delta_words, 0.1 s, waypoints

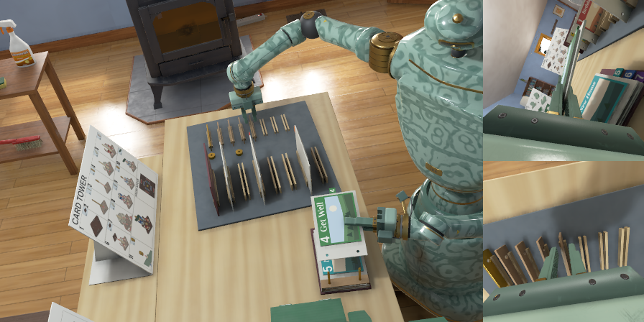R -166 1217 1541, 0 100 2, 99 -1 15, 21. L 107 1145 947, -97 1 24, 6 98 17, 6. Base. Camera 1257, -11 67 73, 99 16 0

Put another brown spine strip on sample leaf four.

R right 1 down 5 near 1 tipaway 0 L up 1 tipaway 0 close 6 B500500500
